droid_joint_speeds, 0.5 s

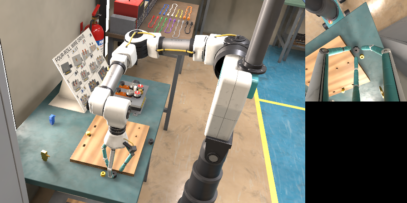R joints 83 4 -103 96 -99 77 -121, 347 147 40, 0 0 -100, 81 58 0, 39, tips 0 -26 199, 23 13 200, -22 13 199. Torso joints 433. Camera 86 879 918, 17 -80 -57, -95 -29 12

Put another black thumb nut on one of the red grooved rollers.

[-0.04, -0.02, -0.04, -0.04, -0.05, -0.03, -0.01, 0.80, 0.000, 0.002, 0.001, -0.001, -0.001, 0.001, 0.002, -0.001, 0.000, 0.000]
